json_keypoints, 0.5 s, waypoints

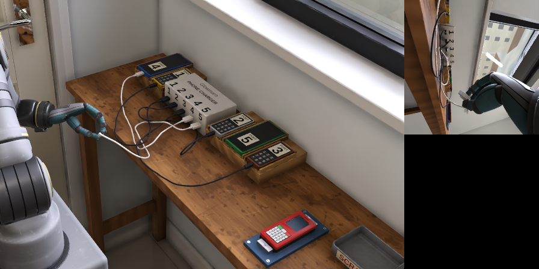R 327 221 873, 34 -81 -48, 80 -2 60, 7, tips 13 31 104, 18 51 105, 3 49 105. Base. Camera -150 -768 1689, 50 63 -60, 80 -59 5
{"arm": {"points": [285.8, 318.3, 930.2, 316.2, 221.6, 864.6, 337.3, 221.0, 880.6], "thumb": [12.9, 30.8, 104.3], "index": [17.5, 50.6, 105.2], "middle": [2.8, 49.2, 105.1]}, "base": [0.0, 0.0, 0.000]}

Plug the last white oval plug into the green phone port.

{"arm": {"points": [298.6, 306.2, 945.2, 320.9, 215.9, 868.7, 336.5, 211.9, 880.6], "thumb": [13.8, 46.1, 98.8], "index": [17.6, 41.0, 102.2], "middle": [3.3, 44.8, 103.3]}, "base": [-0.1, -0.1, 0.000]}
